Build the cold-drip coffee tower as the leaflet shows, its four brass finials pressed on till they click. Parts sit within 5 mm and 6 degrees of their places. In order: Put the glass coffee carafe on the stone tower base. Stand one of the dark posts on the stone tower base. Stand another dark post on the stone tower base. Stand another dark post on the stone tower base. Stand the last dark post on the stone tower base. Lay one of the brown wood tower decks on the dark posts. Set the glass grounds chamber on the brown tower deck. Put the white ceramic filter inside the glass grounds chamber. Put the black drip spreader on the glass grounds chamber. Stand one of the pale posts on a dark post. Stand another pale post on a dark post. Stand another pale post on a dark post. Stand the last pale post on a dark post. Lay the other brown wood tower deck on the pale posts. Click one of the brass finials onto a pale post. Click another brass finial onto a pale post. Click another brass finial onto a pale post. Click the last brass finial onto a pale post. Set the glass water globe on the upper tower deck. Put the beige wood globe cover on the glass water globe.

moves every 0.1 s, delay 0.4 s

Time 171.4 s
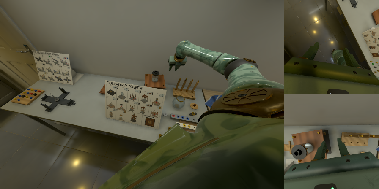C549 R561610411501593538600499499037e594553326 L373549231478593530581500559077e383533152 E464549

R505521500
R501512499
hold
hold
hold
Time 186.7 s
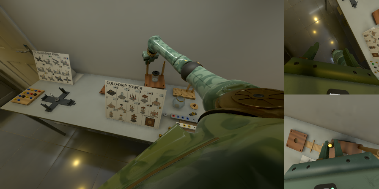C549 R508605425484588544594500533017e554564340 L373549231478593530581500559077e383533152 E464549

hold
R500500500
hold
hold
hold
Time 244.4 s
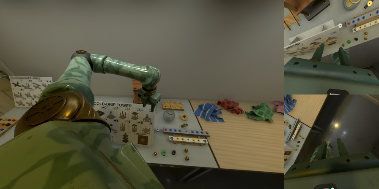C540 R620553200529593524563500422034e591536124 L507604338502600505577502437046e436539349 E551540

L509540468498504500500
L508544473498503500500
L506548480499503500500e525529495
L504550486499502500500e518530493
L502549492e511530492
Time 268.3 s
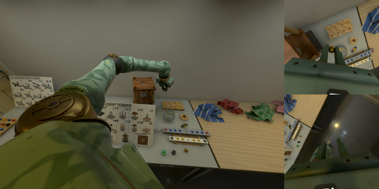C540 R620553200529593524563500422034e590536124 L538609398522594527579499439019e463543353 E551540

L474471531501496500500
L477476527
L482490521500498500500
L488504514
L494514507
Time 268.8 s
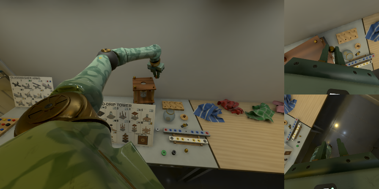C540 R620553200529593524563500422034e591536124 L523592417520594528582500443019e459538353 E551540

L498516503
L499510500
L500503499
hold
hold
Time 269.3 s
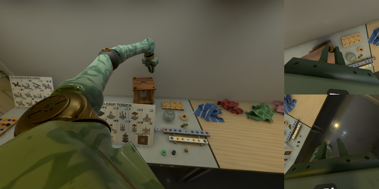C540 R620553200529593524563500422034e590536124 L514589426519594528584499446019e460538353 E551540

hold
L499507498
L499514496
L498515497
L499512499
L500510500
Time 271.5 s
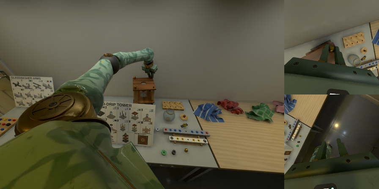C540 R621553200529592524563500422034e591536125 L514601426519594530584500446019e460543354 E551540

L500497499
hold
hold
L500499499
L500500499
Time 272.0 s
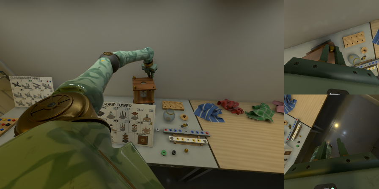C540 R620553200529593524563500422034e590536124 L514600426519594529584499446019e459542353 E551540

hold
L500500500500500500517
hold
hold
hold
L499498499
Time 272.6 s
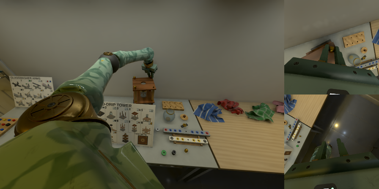C540 R620553200529593524563500422034e590536124 L514600426519594529584500446019e459542353 E551540

L499489499
L500479499
L501473496
L501473490499500501500
L503482478
L505493467498500502510
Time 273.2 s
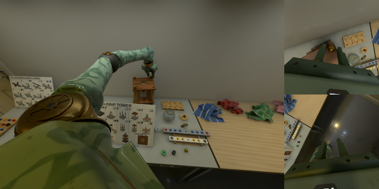C540 R620553200529593524563500422034e590536124 L514599425519594529584500446036e459541353 E551540

L506501457497500502500
L508504450496500502500
L508506446496501503500
L508506446496501503500
L508506446496500502500e493496500
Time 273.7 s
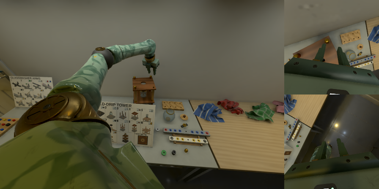C540 R621553200529593524563500422034e590536124 L516588417518595528584500446046e453537353 E551540

L508506446496500502500e497495500
L509505446496501502500e501497501
L508505446496501503500e505498501
L508506446495500503500e509496500
L509506446495500502500
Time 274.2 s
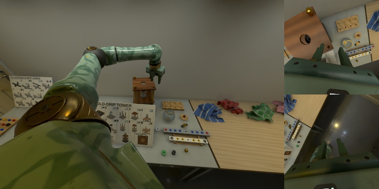C540 R620553200529593524563500422034e590536124 L521591389514597522584501445046e446536351 E551540

L509505446496501502500
L508505446496501503500
L508505447496500503500
L508505447496500502500
L508505447496501502500
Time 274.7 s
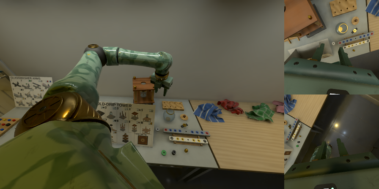C540 R621553200529593524563500422034e590536124 L526594361510598516584500445046e448534352 E551540

L508505447496501502500
L508505447496500502500
L508505447496500503500
L509504447496501503500
L509504448496501502500
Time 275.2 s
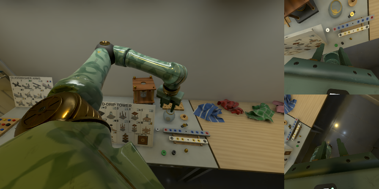C540 R621553200529593524563500422034e590536124 L531596332506599510583501444046e461531353 E551540

L508504451496500501500
L507504455497500502500
L505503465
L503502477498500500500
L502500489498500500500
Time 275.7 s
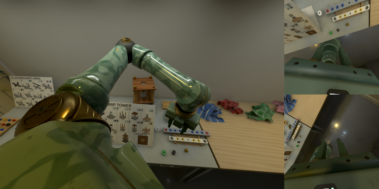C540 R620553200529593524563500422034e590536124 L536599303502600504582501443046e483528349 E551540

L500500497
hold
hold
B501499500
B502497503
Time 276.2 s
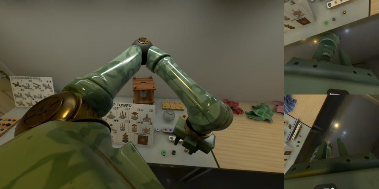C540 R620553200529593524563500422034e590536124 L539600287500600500583501444046e497527343 E551540

B505494509
B510490516
B514486523
B518482528
B521478534
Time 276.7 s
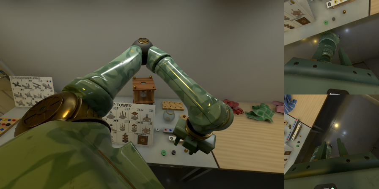C540 R621553200529592524563500422034e591536124 L539600287500600500582500443046e498527343 E551540

B524475538
B527472543
B530470546
B531469548
B532469549
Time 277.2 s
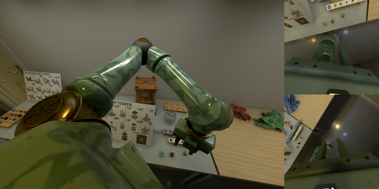C540 R621553200529592524563500422034e591536124 L539600287500600500582500443046e497527343 E551540

B532468550
B532468551
B532469550
B531470547
B528471544
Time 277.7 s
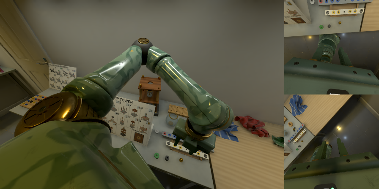C540 R620553200529593524563500422034e590536124 L539601287500600500582500443046e497527343 E551540

B526473541
B523477537
L499499500 B520480531
B516483526
B512487520
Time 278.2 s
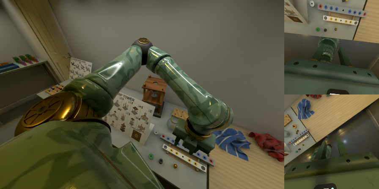C540 R620553200529593524563500422034e590536124 L539601287499600500582500443046e497527343 E551540

B508491513
B504495507
hold
hold
hold
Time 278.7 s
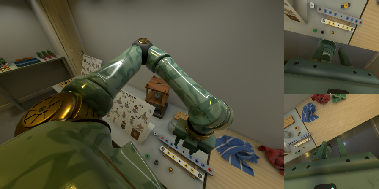C540 R620553200529593524563500422034e590536124 L539600287499600500582500443046e497527343 E551540

hold
L500501500
L500510499
L499522498
L499535496500501500500
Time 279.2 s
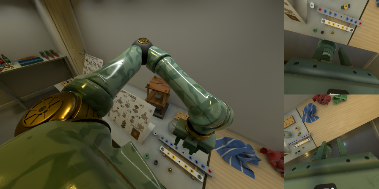C540 R621553200529593524563500422034e591536124 L539600287500600500582500443046e498527343 E551540

L499546495
L499552495500501499500
L499554494
L498554494e503544494
L498554494500501499500e500545493
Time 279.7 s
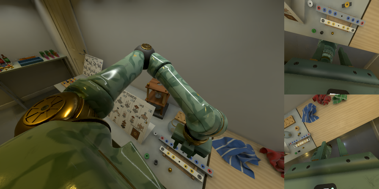C540 R621553200529593524563500422034e590536124 L539610286499600500582501443046e500533342 E551540

L499552496
L500548497
L500537498
L500524499
L500511500
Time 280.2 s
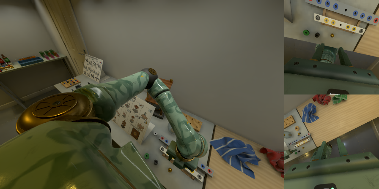C540 R620553200529593524563500422034e590536124 L538639283499600500581501442046e503556339 E551540

hold
hold
hold
hold
hold
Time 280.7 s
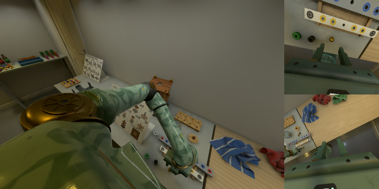C540 R620553200529593524563500422034e590536124 L538656283500600501581501441046e502568335 E551540

L499499500
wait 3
L500508501
L501517502
L502525502
L502529502
L501527502
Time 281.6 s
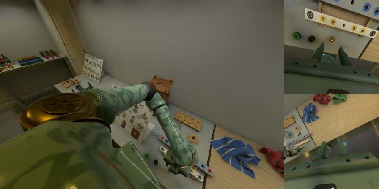C540 R620553200529593524563500422034e590536124 L538657283500600501581500442046e502568336 E551540

L500522501
L500516500
L500511499
L500505500
hold
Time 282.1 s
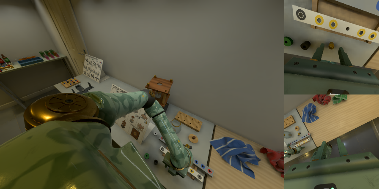C540 R620553200529593524563500422034e590536124 L539670284499600501581501442046e501576332 E551540

hold
L500499500499500500460
L500499500499500500460
L500500500500500500460
L500500500500500500480
hold
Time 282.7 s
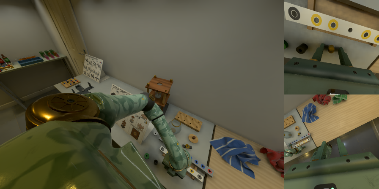C540 R620553200529593524563500422034e590536124 L539675284500600501581501441046e501580330 E551540

hold
L499490501
L499479503
L500470512
L500465523
L500463532
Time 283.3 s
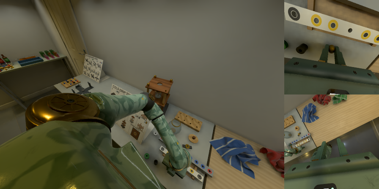C540 R620553200529593524563500422034e590536124 L539674284500600500581500441019e500580330 E551540

L500464538
L500465541e481467521
L500465541
L500465541501500500500
L501465541
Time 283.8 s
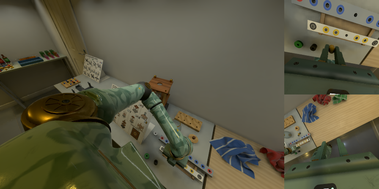C540 R620553200529593524563500422034e590536124 L539658293500600500581500441019e496568339 E551540

L501466541
L500466541
L500465540
L501465540
L501465541
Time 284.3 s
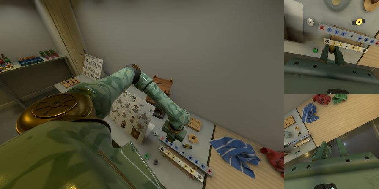C540 R620553200529593524563500422034e590536124 L539639315501600500581500441019e484552349 E551540

L501465541
L500465541
L500465541
L501465541
L501466541
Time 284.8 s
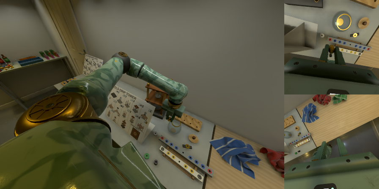C540 R620553200529593524563500422034e590536124 L539620338500600500581500441019e472541352 E551540

L501465540
L500465540
L500469537
L500476532501500500500
L501490524
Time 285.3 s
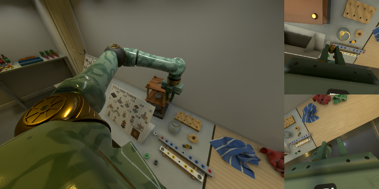C540 R620553200529593524563500422034e591536124 L539601360500600499581499441019e468533352 E551540

L500503516
L500513508
L500516503
L500511500
hold
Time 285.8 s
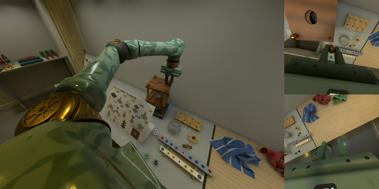C540 R620553200529593524563500422034e591536124 L539587378500600500581499441019e471530352 E551540

hold
hold
L498507501
L498514501
L498515501
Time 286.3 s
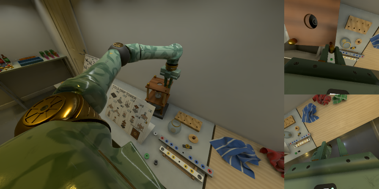C540 R620553200529593524563500422034e590536124 L539593380500600500581500441019e472533352 E551540

L499512500
L499510500
L500509499
L500506500
L500502500
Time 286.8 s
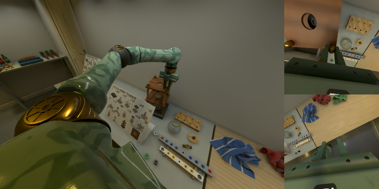C540 R620553200529593524563500422034e590536124 L538598381500600500581500441019e472535352 E551540

hold
hold
L499504500
L499507500
L499509500
L499511500
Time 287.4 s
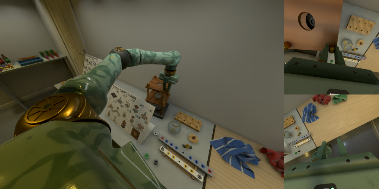C540 R620553200529593524563500422034e591536124 L538601381500600500581500441019e472537352 E551540

L499512501
hold
L499510500
L499510500
hold
L499508500
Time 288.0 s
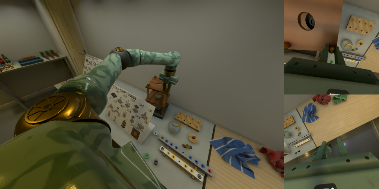C540 R621553200529592524563500422034e591536125 L538602381501600501581500441019e472537353 E551540

L499504500
L499501500
L499498500
L499496500e500493499
Le500494499
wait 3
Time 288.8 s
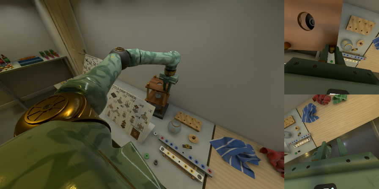C540 R620553199529593524563500422034e590536124 L538601381500600500581500441019e472537352 E551540

L499499500
L499500499
hold
L500500500500500500517
hold
hold
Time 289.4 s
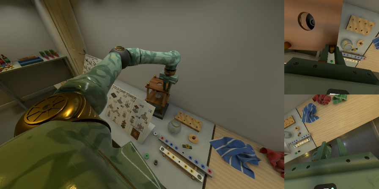C540 R621553200529593524563500422034e590536124 L538601381501600500581500441019e472536352 E551540

hold
L499498499
L499488499
L500477499
L502467496501501500500
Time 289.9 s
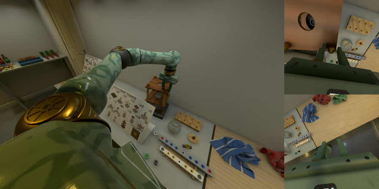C540 R621553200529593524563500422034e590536124 L538601381501600500581500441036e472536352 E551540

L505465492502502499500
L510475482503504498500
L516489472503506496540
L522503464505508495540
L524515459506509494536
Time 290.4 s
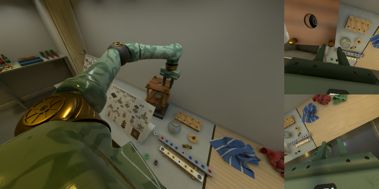C540 R621553200529593524563500422034e590536124 L539591380501600501580500440036e472532352 E551540

L524525459506510494500
L522532462505509494500
L518540469504507495500
L513546477503505496500
L509551484502504498500e512523498
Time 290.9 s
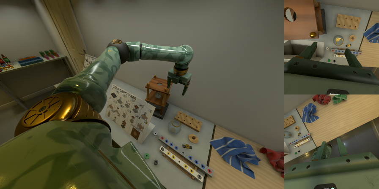C540 R621553200529593524563500422034e590536124 L549590363510599510572500430089e472530352 E551540

L505554490501503498500e512525497
L502552495
L500548498
L500538500
L499525501
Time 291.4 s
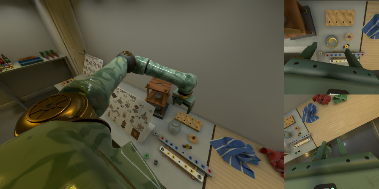C540 R621553200529593524563500422034e590536124 L558614349517597515563501423089e479540351 E551540

L499512501
hold
hold
L499506499
L499514498
